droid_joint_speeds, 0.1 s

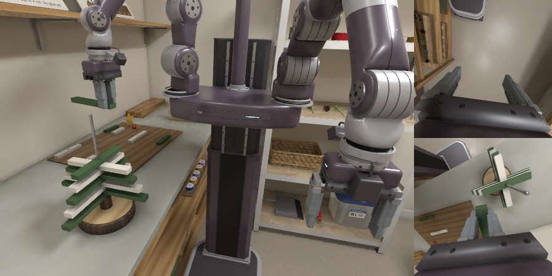R joints 41 -7 21 127 0 39 61, 251 -356 339, 0 0 -100, 98 -22 0, 23. L joints 7 38 13 90 0 40 -7, 499 246 239, 0 0 -100, 0 100 0, 94. Torso joints 875. Base. Camera 867 81 531, -90 -19 -39, -22 98 2

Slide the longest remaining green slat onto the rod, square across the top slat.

[-0.46, 0.02, -0.15, -0.18, -0.02, 0.32, 0.05, 1.00, 0.00, 0.01, 0.00, 0.00, 0.00, 0.00, 0.00, 0.00, 0.000, 0.000, 0.000, 0.00]
